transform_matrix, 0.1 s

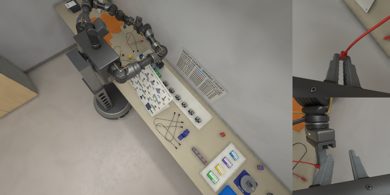R 558 176 1148, 43 79 -44, 53 17 83, 32. L 599 200 1020, 59 -63 -50, -5 59 -80, 10. Base. Camera -168 -750 2284, 25 21 -94, 77 -63 6
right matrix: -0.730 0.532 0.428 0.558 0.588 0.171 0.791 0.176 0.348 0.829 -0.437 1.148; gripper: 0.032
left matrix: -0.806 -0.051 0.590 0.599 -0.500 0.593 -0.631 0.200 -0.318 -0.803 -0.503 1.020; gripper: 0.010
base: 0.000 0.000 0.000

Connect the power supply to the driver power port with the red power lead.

right matrix: -0.734 0.522 0.433 0.559 0.589 0.173 0.789 0.186 0.337 0.835 -0.435 1.119; gripper: 0.026
left matrix: -0.760 -0.169 0.628 0.600 -0.618 0.489 -0.616 0.214 -0.203 -0.856 -0.476 1.024; gripper: 0.000
